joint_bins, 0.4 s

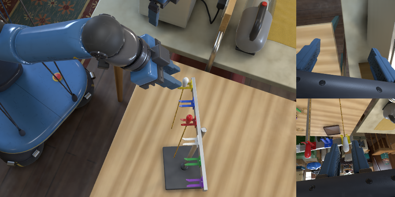R joints -19 43 83 13 -88 -17, 717 51 1184, 49 41 -77, -64 76 0, 26. L joints 13 17 97 0 -115 -13, 520 316 982, 0 0 -100, 0 100 0, 94. Torso joints 779. Camera 879 -311 1943, -21 35 -91, 80 60 4

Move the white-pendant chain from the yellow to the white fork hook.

125 136 101 126 148 128 59 128 128 128 128 128 128 255 128
